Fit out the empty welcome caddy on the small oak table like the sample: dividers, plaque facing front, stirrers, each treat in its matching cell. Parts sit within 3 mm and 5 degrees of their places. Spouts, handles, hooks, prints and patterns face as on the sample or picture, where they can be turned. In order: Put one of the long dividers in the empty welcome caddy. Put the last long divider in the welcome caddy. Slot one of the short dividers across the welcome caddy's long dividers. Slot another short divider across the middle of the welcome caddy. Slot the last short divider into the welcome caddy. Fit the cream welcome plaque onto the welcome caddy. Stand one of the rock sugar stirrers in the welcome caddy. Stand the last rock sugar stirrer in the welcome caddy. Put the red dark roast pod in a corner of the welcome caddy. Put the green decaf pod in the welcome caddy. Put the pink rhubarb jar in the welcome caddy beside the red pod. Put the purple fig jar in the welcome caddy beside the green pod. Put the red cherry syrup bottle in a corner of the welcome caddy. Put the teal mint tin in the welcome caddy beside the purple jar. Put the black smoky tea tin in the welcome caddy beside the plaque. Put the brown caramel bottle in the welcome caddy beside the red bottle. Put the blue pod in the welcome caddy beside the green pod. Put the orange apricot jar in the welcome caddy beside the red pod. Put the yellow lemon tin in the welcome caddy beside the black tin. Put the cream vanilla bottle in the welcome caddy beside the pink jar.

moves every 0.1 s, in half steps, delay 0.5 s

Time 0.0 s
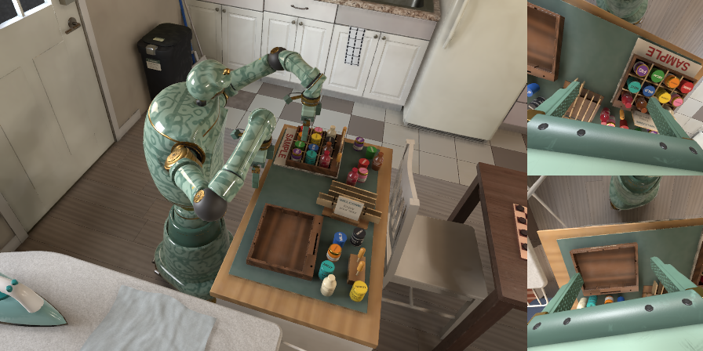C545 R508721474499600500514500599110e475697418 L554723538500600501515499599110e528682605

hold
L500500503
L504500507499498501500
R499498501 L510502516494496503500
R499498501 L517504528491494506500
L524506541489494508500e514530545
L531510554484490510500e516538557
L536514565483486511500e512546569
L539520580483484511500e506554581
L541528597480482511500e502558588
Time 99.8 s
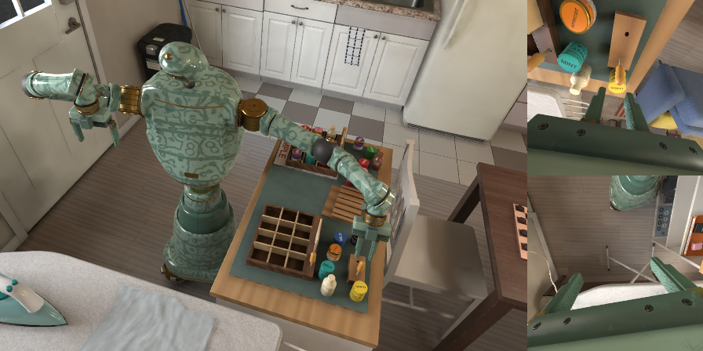C545 R375709493500600501599500489110e319680529 L596755416492591460597498475031e569716502

L504518501
L504524501500500503500
L503532503
L501538501501500501496
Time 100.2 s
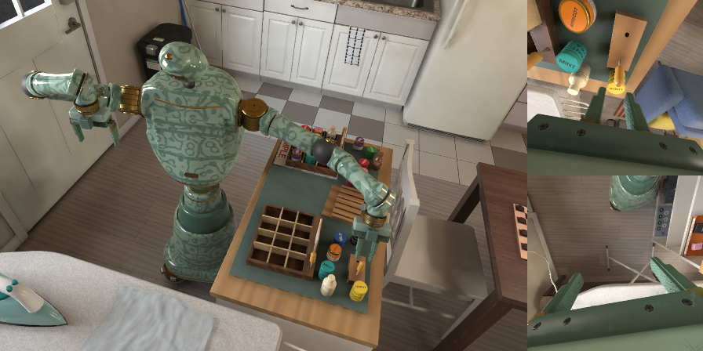C545 R375709493500600501599500489110e319680529 L596756416492591460597498476031e569717503

L500540500
L500538500500500500496
L500528500
L501518501500500500497e500500503
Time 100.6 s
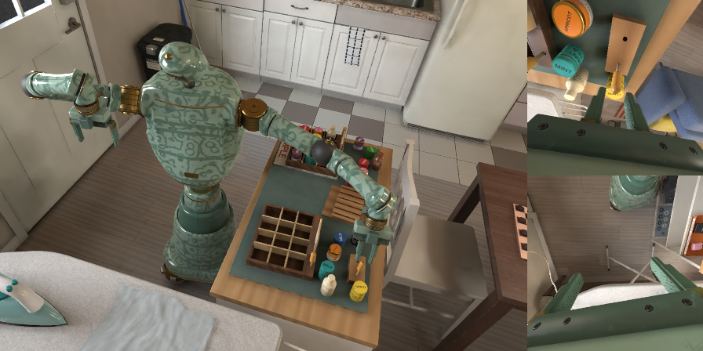C545 R375709493500600501599500489110e319680529 L597761416491591461597499475031e569718502

hold
hold
L499498501
L499500501500500500496
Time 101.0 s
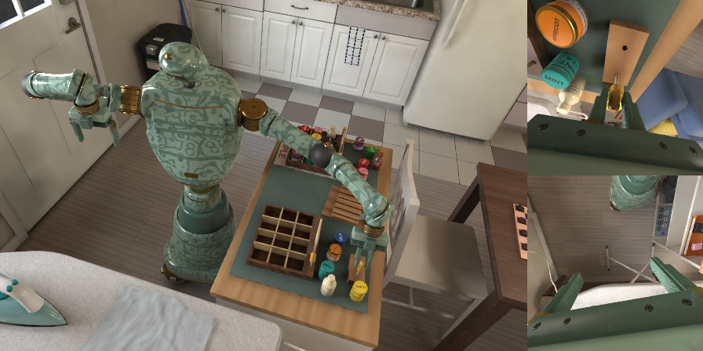C545 R375709493500600501599500489110e319680529 L597769416490592461597500475023e568721501

hold
L500500500500500500496
hold
L500500500500500500496
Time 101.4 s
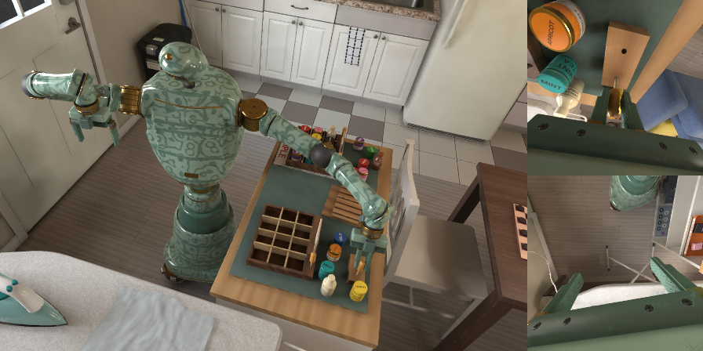C545 R375709493500600501599500489110e319680529 L597770416490592461597500475020e568721501

hold
hold
L501488501
L501474501
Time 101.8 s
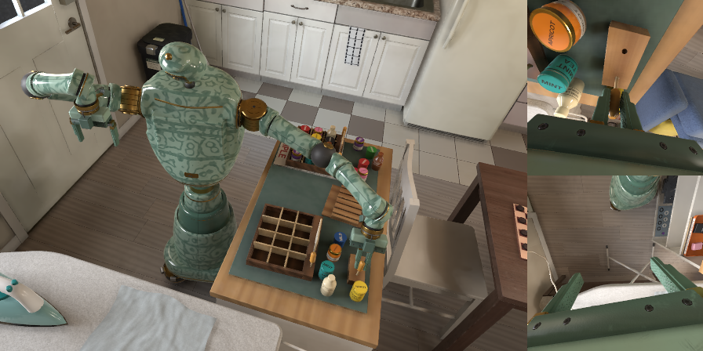C545 R375709493500600501599500489110e319680529 L597770416490592461597500475017e568721501

L499454504
L496436507
L487430524
L478434544
L467450572
L455464591500502500500
